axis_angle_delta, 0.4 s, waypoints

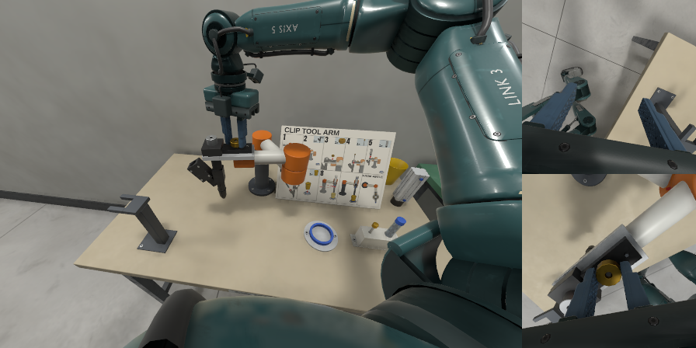R 491 -117 345, 0 1 -100, -74 -68 0, 29. L 350 381 295, 0 -1 -100, 94 -33 0, 78. Base. Head -22 41. Camera 108 -31 567, 70 -28 -65, -37 -93 0

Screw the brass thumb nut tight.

right position: 0.0 -0.1 0.0; rotation: -0.26 0.11 -0.96 1.6; gripper: 3.9
left position: 0.0 0.0 0.0
base: 0.0 0.0 0.0
